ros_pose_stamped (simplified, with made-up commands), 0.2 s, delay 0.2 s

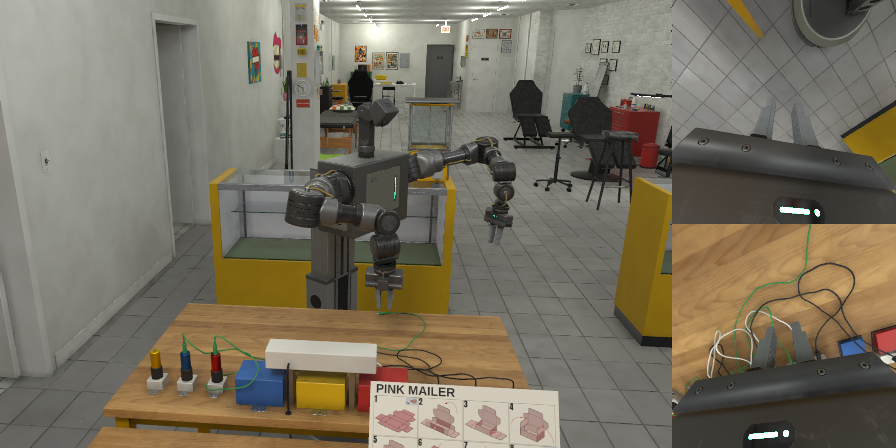R 410 -374 195, -7 14 -99, 89 46 0, 22. L 419 387 204, -5 -13 -99, -94 34 0, 23. Base. Camera 1304 -1680 943, -61 73 -30, 77 64 0
right_pose: {position: {x: 0.4095, y: -0.3736, z: 0.1947}, orientation: {x: -0.516, y: -0.853, z: -0.039, w: 0.066}}
right_gripper: {position: 0.0221}
left_pose: {position: {x: 0.4195, y: 0.3872, z: 0.2041}, orientation: {x: 0.573, y: -0.817, z: 0.039, w: 0.057}}
left_gripper: {position: 0.0232}
base: {forward: 0.0000, left: 0.0000, turn_left: 0.000}

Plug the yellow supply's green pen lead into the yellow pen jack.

right_pose: {position: {x: 0.3877, y: -0.3414, z: 0.1764}, orientation: {x: -0.380, y: -0.921, z: -0.031, w: 0.079}}
left_pose: {position: {x: 0.4198, y: 0.3875, z: 0.2042}, orientation: {x: 0.573, y: -0.817, z: 0.039, w: 0.057}}
base: {forward: 0.0000, left: 0.0000, turn_left: 0.001}
